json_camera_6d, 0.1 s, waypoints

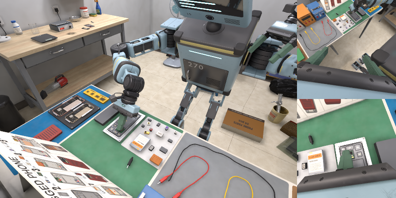R -129 127 732, -32 93 19, -82 -37 45, 0. L 432 -171 618, -62 69 38, -10 -55 83, 110. Base. Camera 1452, 0 -77 -64
{"right": {"position": [-0.129, 0.127, 0.732], "rotation": [-0.484, 0.012, -0.875, -0.816, -0.367, 0.446], "gripper": 0.000}, "left": {"position": [0.432, -0.171, 0.618], "rotation": [-0.782, -0.473, -0.406, -0.102, -0.545, 0.832], "gripper": 0.110}, "base": [0.000, 0.000, 0.000]}

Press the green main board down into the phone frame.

{"right": {"position": [-0.128, 0.118, 0.725], "rotation": [-0.491, 0.037, -0.870, -0.815, -0.373, 0.444], "gripper": 0.000}, "left": {"position": [0.430, -0.170, 0.617], "rotation": [-0.783, -0.472, -0.406, -0.102, -0.546, 0.832], "gripper": 0.110}, "base": [0.001, 0.000, 0.000]}
